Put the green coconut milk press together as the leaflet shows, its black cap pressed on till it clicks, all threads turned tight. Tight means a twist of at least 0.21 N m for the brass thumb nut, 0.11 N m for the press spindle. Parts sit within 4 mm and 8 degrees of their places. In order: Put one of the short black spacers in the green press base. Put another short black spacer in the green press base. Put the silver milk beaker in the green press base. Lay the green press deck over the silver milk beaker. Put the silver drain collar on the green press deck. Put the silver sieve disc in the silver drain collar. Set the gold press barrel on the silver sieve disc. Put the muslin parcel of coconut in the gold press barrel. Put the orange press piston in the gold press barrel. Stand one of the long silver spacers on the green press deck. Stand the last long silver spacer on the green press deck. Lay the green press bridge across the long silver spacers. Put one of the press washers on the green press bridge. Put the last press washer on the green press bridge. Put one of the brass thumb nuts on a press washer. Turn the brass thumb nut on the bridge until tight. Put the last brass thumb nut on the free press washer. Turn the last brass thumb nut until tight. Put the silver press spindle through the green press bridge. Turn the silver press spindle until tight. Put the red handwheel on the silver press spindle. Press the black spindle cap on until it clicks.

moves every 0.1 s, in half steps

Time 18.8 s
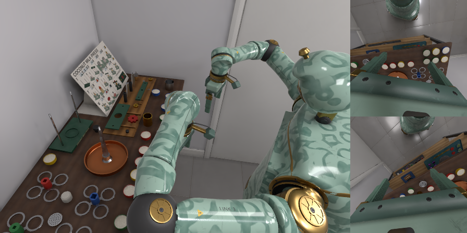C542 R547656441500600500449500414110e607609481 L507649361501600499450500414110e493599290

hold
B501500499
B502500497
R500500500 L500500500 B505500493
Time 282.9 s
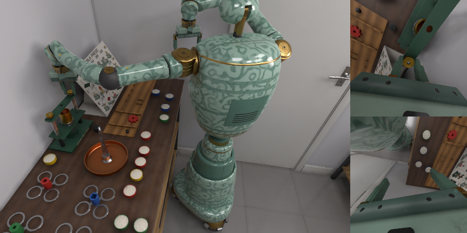C542 R519633521501600500403501474110e585577550 L379670473501600500400501498029e441624438

L503498500500606500500
L503498500500606500500
L503498500500606500500e498508506
L503498500500600500500
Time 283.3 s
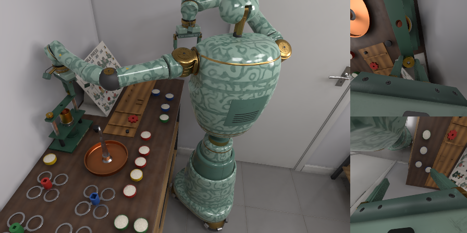C542 R519633521501600500403501474110e585577550 L378670473502600499428502569029e441626439

L503498500500562500500
L503498500501524498500
hold
hold
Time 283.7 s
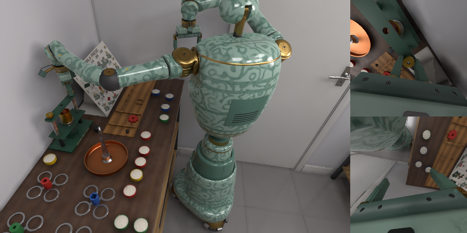C542 R519633521501600500403501474110e585577550 L378670473502600499450502587029e441626439

L503498500500498500510
L503498500500498500508
hold
L501500498500500500500
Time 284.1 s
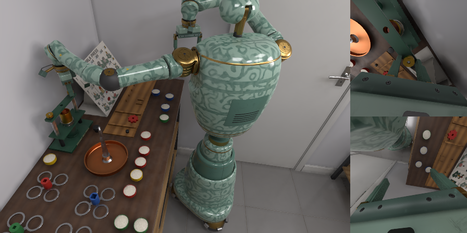C542 R519633521501600500403501474110e585577550 L379670473502600499450502586037e441626439

L500500497500494500500
L500498500500456500500
L502498501500416500500e500498500
L502498501500398500500
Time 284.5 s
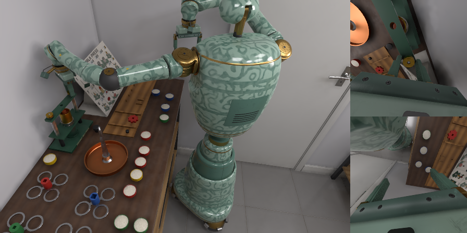C542 R519633521501600500403501474110e585577550 L379670473502600500426502567037e441626439

L500498500500394500500
L501500498500394500500
L500500500500394500500e501496498
L500498500500394500500
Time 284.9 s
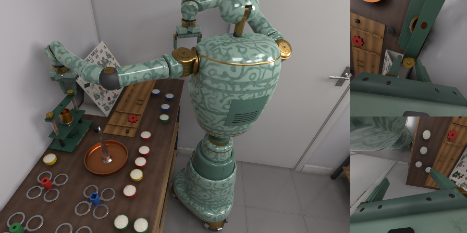C542 R519633521501600500403501474110e585577550 L379670473501600500400501495037e441624438

L500498500500394500500
L501500498500394500500
L501498498500392500500e501496496
L502498501500394500500
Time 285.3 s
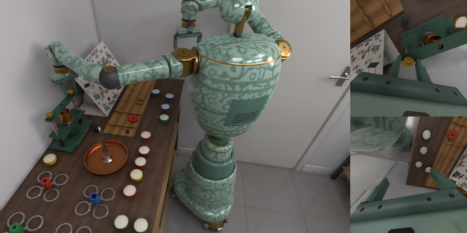C542 R519633521501600500403501474110e585577550 L379670473500600501426501433037e441623437

L502500501501394498500
L500500500501394498500
L500498500500394500500e501494498
L500498500500394500500
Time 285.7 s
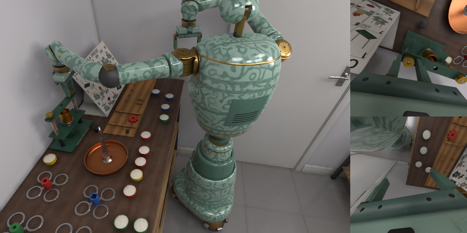C542 R519633521501600500403501474110e585577550 L378670473500600500505500400037e441621437

L500498500500394500500
L501500498500394500500e501494498
L503500500500392500500
L501498498500392500500
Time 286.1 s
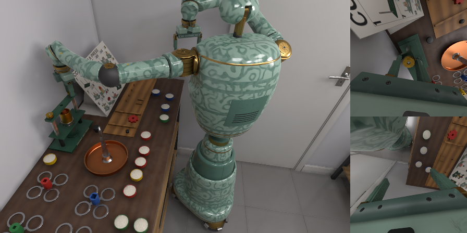C542 R519633521501600500403501474110e585577550 L379671473499600500574500433037e442619437

L500498500500402500500e498492503
L500498500500438500500
L500500500500476500500
L501500498
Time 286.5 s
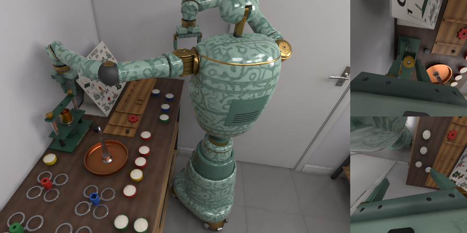C542 R519633521501600500403501474110e585577550 L378670473500600499597500475037e441618437

hold
L503498500500508500480
L502498501500544500500
L500498500500584500500
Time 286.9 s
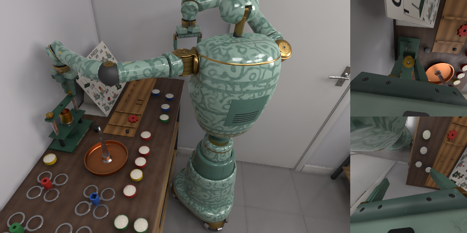C542 R519633521501600500403501474110e585577550 L378670473500600499593500463029e441618437

L500498500500604500500e501514498
L500498500502606501500
L500498500502606501500
L500498500500606500500
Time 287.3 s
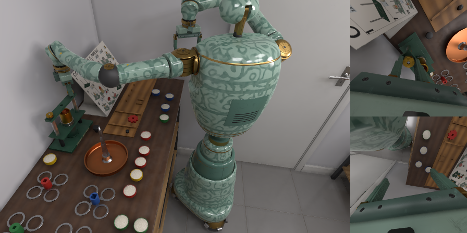C542 R519633521501600500403501474110e585577550 L378670473500600500549500413029e441620437

L502498501500608500500e499512502
L502498501502608501500
L502498501502606501500
L502498501502606501500
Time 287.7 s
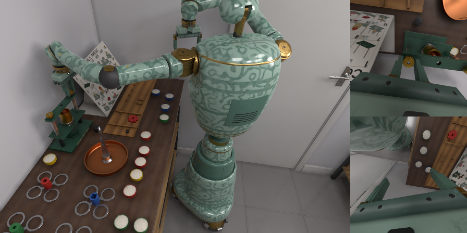C542 R519633521501600500403501474110e585577550 L378671473500600501464501407029e441622437

L502498501500606500500
L502498501500608500500e498510503
L503498500500606500500
L503498500501606498500
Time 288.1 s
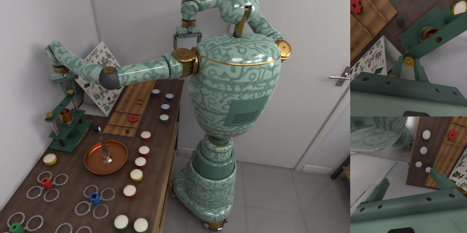C542 R519633521501600500403501474110e585577550 L378671473501600501408501460029e441624438

Re500498500 L503498500501606498500e498510506
L503498500502606501500
L503498500502608501500
L501498498500606500500
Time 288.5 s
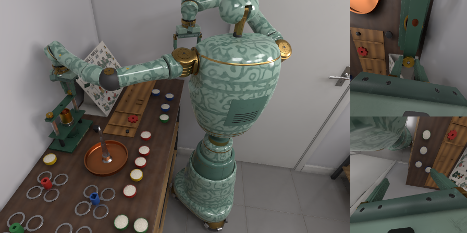C542 R519633521501600500403501474110e585577550 L379671473502600500407502536029e441625439

L501498498500606500500e500510507
L501498498500600500500
L503498500500564500500
hold
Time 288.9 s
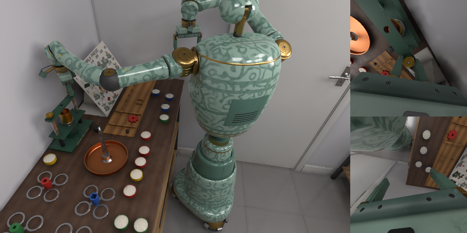C542 R519633521501600500403501474110e585576550 L379671473502600499449502586029e441626439

hold
hold
L501498498500500500510
L501498498500500500508
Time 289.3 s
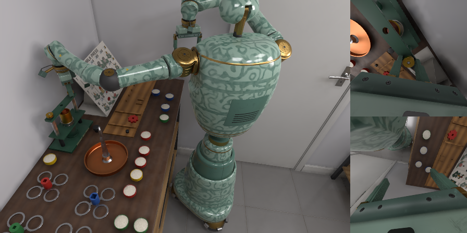C542 R519633521501600500403501474110e585577550 L379671473502600499450502587033e441626439

hold
hold
L502500501500476500500
L502498501500434500500
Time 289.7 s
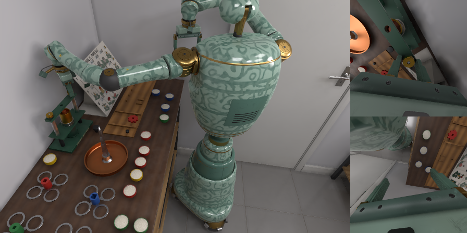C542 R519633521501600500403501474110e585577550 L379671473502600499439502579037e441626439

L500498500500404500500
L501500498500396500500e498496499
L500500500500394500500
L500498500500394500500
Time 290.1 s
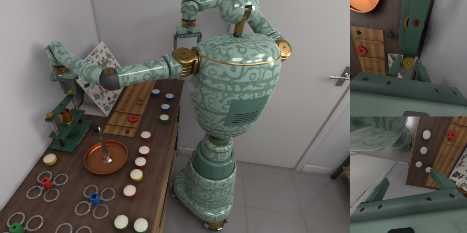C542 R519633521501600500403501474110e585577550 L378671473502600500401502515037e441625439

L502498501500392500500
L503498500500394500500e499496494
L501500498500394500500
L500500500500394500500
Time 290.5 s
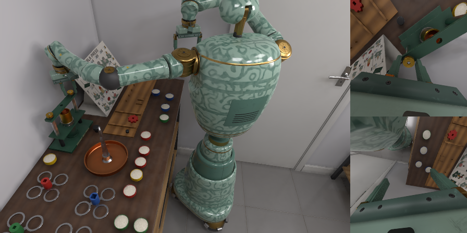C542 R519633521501600500403501474110e585577550 L379671473500600501420501441037e441623437

L500498500500394500500e500496497
L500498500501394498500
L500498500501394498500
L500500500500394500500
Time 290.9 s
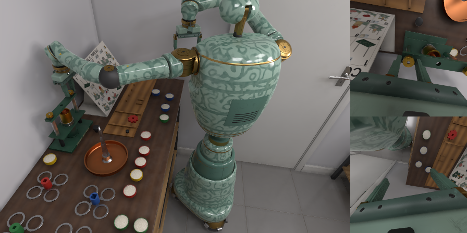C542 R519633521501600500403501474110e585577550 L378671473500600501476501403037e441622437

L502500501500394500500e502492497
L501498498500394500500
L501498498500394500500
L501498498500394500500e501494498
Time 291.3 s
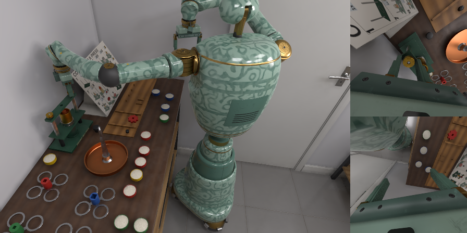C542 R519633521501600500403501474110e585577550 L378671473499600500559500419037e442619437

L501500498500392500500
L500500500500394500500
L500500500500418500500
L502498501500458500500
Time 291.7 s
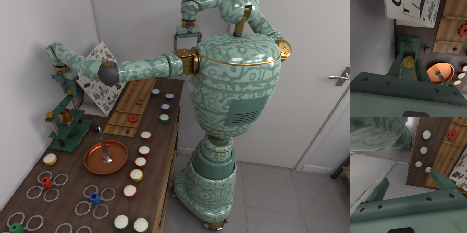C542 R519633521501600500403501474110e585577550 L378671473499600499595500469037e441618437

hold
hold
hold
L501500498500544500480e498512499
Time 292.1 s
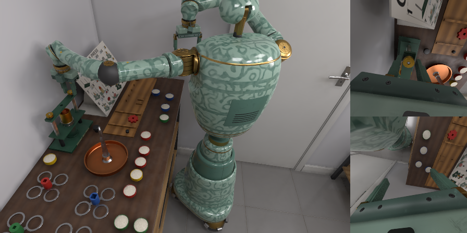C542 R519633521501600500403501474110e585577550 L378671473499600499597500475037e441618437

L501500498500588500500
L500498500500606500500
L500498500500606500500
L500498500502606501500e498512499
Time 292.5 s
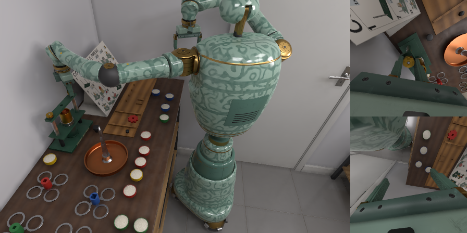C542 R519633521501600500403501474110e585576550 L378671473499600500549500413029e441620437

L500498500502606501500
L500498500502606501500
L502498501502606501500
L502498501500608500500e499512502
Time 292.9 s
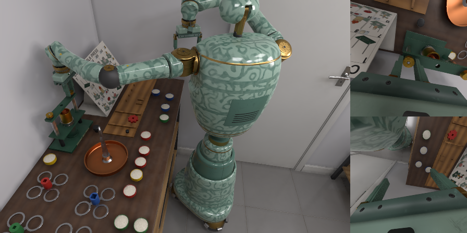C542 R519633521501600500403501474110e585576550 L378671473500600501473501404029e442621437

L502498501500608500500
L502498501502606501500
L502498501502606501500
L503498500500606500500e496508505
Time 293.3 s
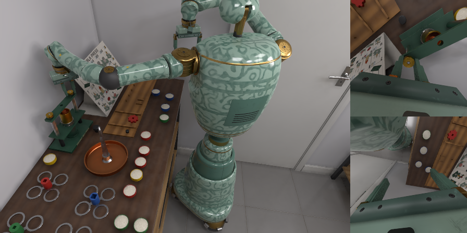C542 R519633521501600500403501474110e585576550 L378671473501600502418502443028e441623437

L503498500500606500500
L503498500500608500500
L503498500500608500500
Re499500502 L503498500500606500500e498510506
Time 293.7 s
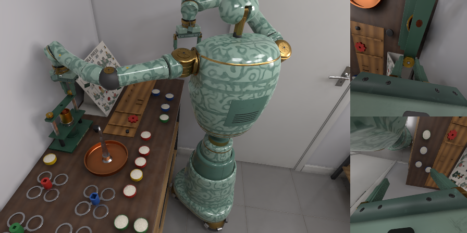C542 R519633521501600500403501474110e585577550 L379671473502600500404502527027e441624439

L503498500500606500500
L503498500502606501500
L501498498502600501500
L501498498500564500500
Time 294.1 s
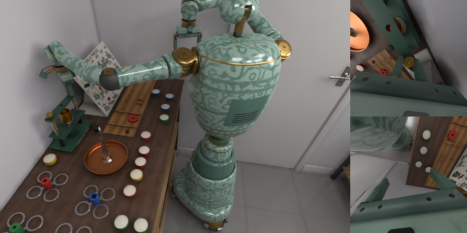C542 R519633521501600500403501474110e585577550 L379671473502600499446502584027e441626439

L503498500500524500500
hold
hold
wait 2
L503498500500500500510
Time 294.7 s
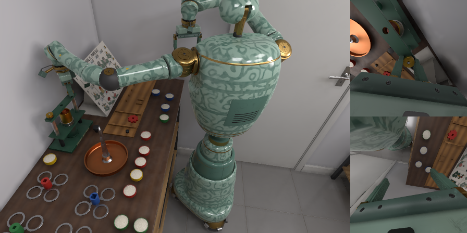C542 R519633521501600500403501474110e585577550 L379671473502600499450502587027e441626439

hold
hold
hold
L498500499500476500500e500506503
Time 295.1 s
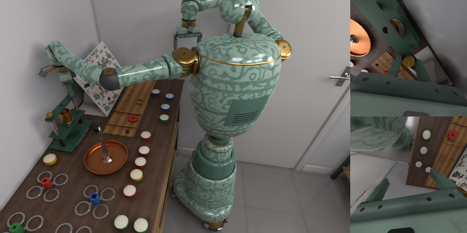C542 R519633521501600500403501474110e585577550 L379671473502600499449502586037e441626439

L500498500500434500500
L502498501500404500500
L501498498500394500500
L500498500500394500500
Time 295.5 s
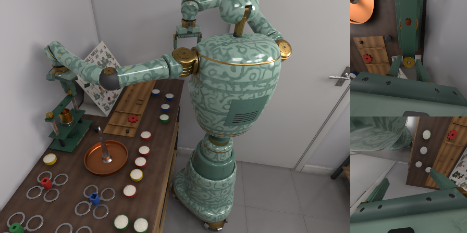C542 R519633521501600500403501474110e585577550 L379671473502600500410502543037e441625439

L500500500500394500500e502496497
L500500500500394500500
L500498500500394500500
L500498500500394500500e499496494
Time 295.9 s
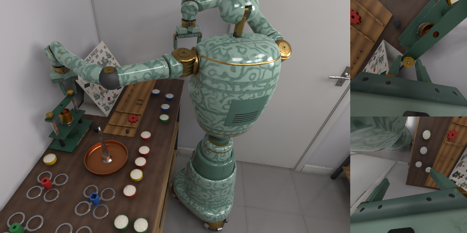C542 R519633521501600500403501474110e585577550 L378671473501600501406501466037e441623438

L501500498500394500500
L500500500500394500500
L502498501500392500500
L502498501500394500500e498496499
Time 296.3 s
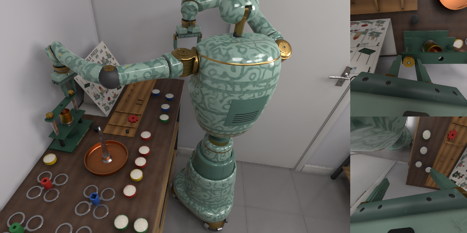C542 R519633521501600500403501474110e585577550 L378671473500600501466501406037e441622437

L501498498500394500500
L500500500500394500500
L501500498500394500500
L500498500500394500500e499498502
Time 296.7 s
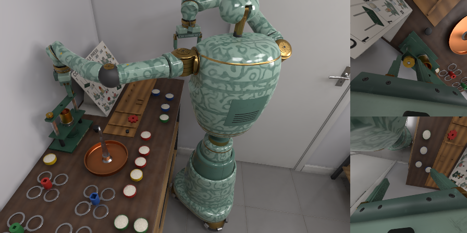C542 R519633521501600500403501474110e585577550 L378671473499600500533500406037e442620437

L501498498500392500500
L500500500500392500500
L501500498500394500500
L502498501502418501500
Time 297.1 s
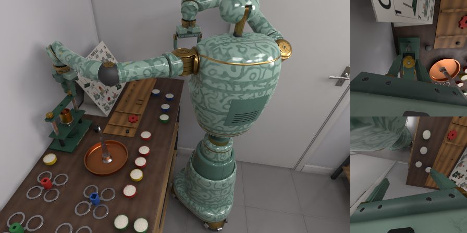C542 R519633521501600500403501474110e585577550 L378671473499600498594500465037e441619437

L501498498500458500500
L501498498
hold
hold
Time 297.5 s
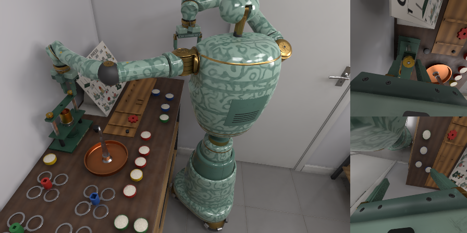C542 R519633521501600500403501474110e585577550 L378671473500600498597500475037e441618437

L500498500502544501479
L500500500502588501500e500512497
L500500500500606500500
L500500500500606500500
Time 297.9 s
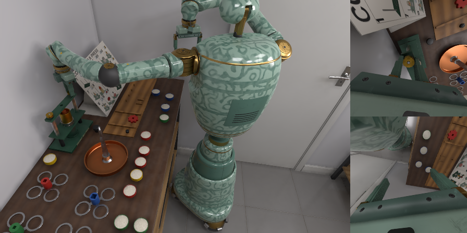C542 R519633521501600500403501474110e585577550 L378671473499600499572500431029e442620437

L502500501502606501500
L502500501502606501500e500514497
L502500501500608500500
L502500501500608500500
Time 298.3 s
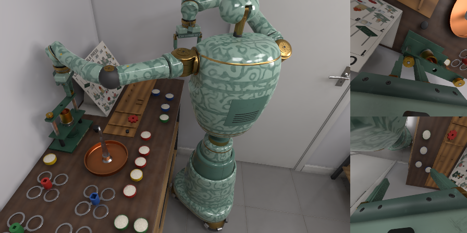C542 R519633521501600500403501474110e585577550 L378671473499600501502501400028e442622437

L502500501500606500500
L502500501500606500500e498510503
L502500501500606500500
L502500501502608501500
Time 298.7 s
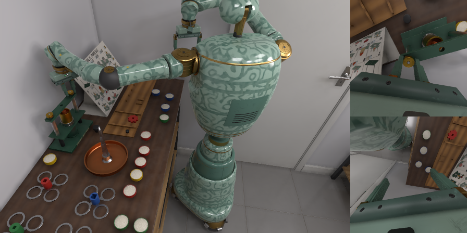C542 R519633521501600500403501474110e585577550 L378671473501600501424501435028e441623437

L502498501502608501500
Re502500501 L503498500500606500500e498510506
L503498500500606500500
L503498500500606500500
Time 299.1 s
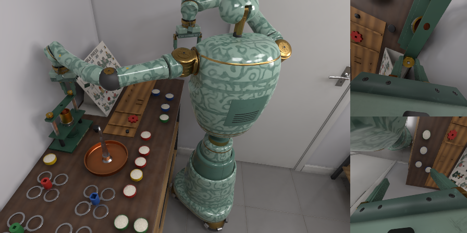C542 R519633521501600500403501474110e585577550 L379671473502600501400502508028e441625438

L503498500500606500500
L503498500500608500500e500508507
L503498500500606500500
L503498500500600500500
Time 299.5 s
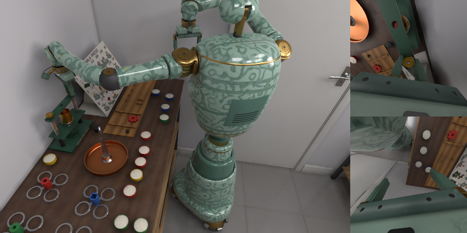C542 R519633521501600500403501474110e585577550 L379671473503600500428502569028e441626439

L503498500500564500500
hold
hold
hold
L503498500500500500510
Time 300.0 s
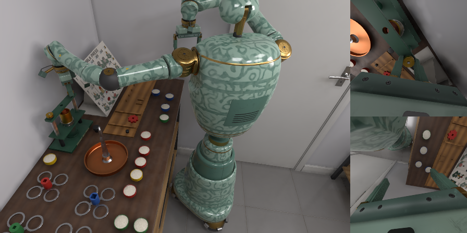C542 R519633521501600500403501474110e585577550 L379671473503600499450502587028e440626440

L503498500500500500509
hold
hold
L498500499500476500500
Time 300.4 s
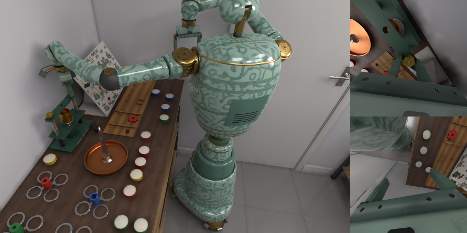C542 R519633521501600500403501474110e585577550 L379671473503600499450502587037e441626439

L500500500500434500500e500500500
L502498501500404500500
L500498500500396500500
L500500500500394500500
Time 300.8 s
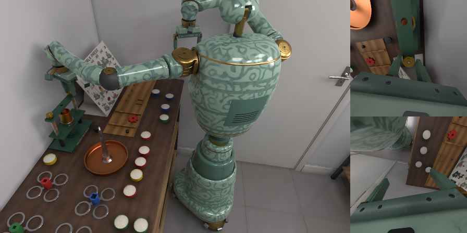C542 R519633521501600500403501474110e585577550 L379671473503600500410502543037e441625439

L500500500500394500500e504498495
L500498500500394500500
L500498500500392500500
L501498498500392500500e500494493
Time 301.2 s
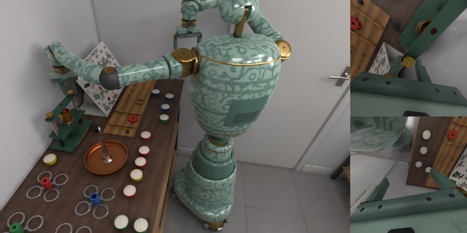C542 R519633521501600500403501474110e585577550 L378671473501600502406502466037e441624438

L501498498500394500500
L500500500500394500500
L500500500500394500500e500496497
L500498500500394500500
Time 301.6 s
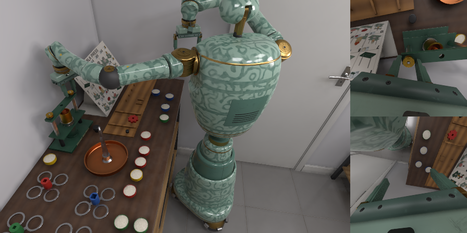C542 R519633521501600500403501474110e585577550 L378671473500600501449501414037e442622437

L500498500500394500500
L501500498500394500500
L502500501500394500500e500496500
L501498498500394500500
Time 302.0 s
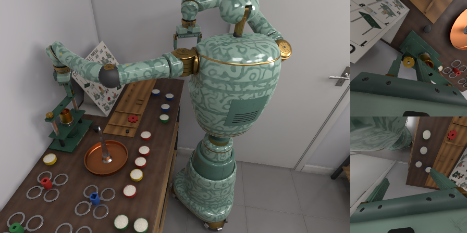C542 R519633521501600500403501474110e585577550 L378671473499600500533500406037e442621437

L500498500500394500500
L501500498500394500500
L503500500500394500500
L501498498500416500500e498500503
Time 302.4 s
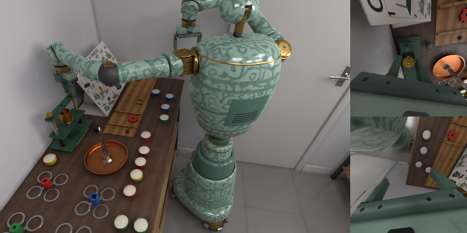C542 R519633521501600500403501474110e585577550 L378671473499600498590500457037e441618437

L500498500502458501500
hold
L501498498500500500500
hold
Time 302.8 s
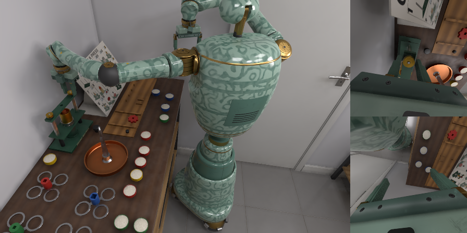C542 R519633521501600500403501474110e585577550 L378671472499600498597501475037e441619437

hold
L502500501500544500480
L502500501500590500500
L500500500500608500500
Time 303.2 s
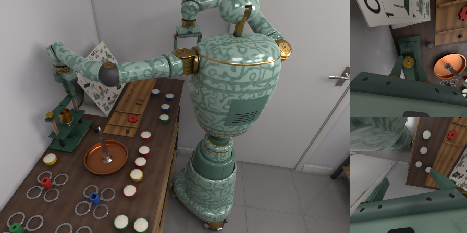C542 R519633521501600500403501474110e585577550 L378671473499600499578500437029e442619437

L500498500500608500500
L500498500502608501500e501514496
L500498500502608501500
L500498500502608501500
